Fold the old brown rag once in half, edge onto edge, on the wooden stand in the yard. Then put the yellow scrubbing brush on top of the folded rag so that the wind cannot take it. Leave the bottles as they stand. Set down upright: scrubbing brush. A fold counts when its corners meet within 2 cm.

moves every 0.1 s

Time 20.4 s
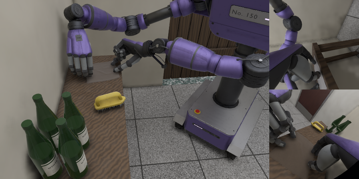C541 R430683502495600498530499405045t526547718i537618719m507618719r478618713l452622691e498656608 L472684516420556477529502404024t526454718i528382720m509425630r483430616l463432604e638632435

R500502501 L502504501500501499500i500501500m499499500
L502504501
Rt500499499
R501502501 L502502501
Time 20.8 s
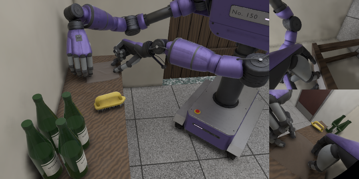C541 R430683502495600498530500405045t526547718i537618719m507618719r478618713l452622691e498656607 L472685516420556478528502404025t526454718i529382720m509424629r483430616l463432604e637631435

Li499501499m501500501
Rt500499500m500499500r500499500l500499500 Lt501498500i498502499
Rt500501500r500495500l500495500 Lt501496499i499504499m501500500r500500499
R501502501t501507499i500497499m500498499 L502502501500500500500t502490498i500509498m500499496r499499496l500499496
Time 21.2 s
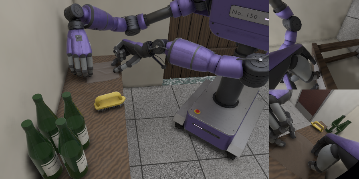C541 R430684502495600498530499405044t526546717i537617719m507617719r478615713l451619691e498657608 L472685516420556478528502404022t525452717i528384719m510424629r483430615l463432604e637631435

R501503501t501513498i500494499m500497499 Lt502485497i501515497m500501494r500500495l501499495
Rt501514497i499493498m500497499l500498500 L502502501t503486497i501513497m501500494r500500495
Rt501510498i499494499m500497500r500499500 L502502501t502490498i500510498m501500494r500500495l501499496
R500502501t500506499i500495500m500497500r500497500l500497500 Lt501494499i500506499m501500494r500499495l501499496
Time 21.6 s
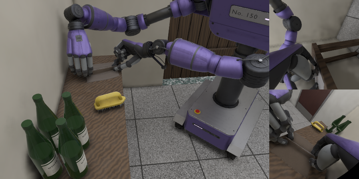C541 R430684502496600497530499405026t527560714i536611717m507614718r478613713l451617691e498657608 L472685516420556478528502404001t526438715i528396716m511425622r483429609l463431599e638632435

Ri500497500m500497500 L502502501t501495499i500505499m500500495r500499495l501499496
Rt500503500i500497500m500497500r500497500l501497500 Lt502495499i501505499m500500495r500499495l500499496
Rt500503500i500497500m500497500r500497500l501497500 Lt502495499i501505499m500500495r499499495l500499496
Ri500496500m500497500r500497500l500497500 Lt501496500m500499495r499499495l500499496
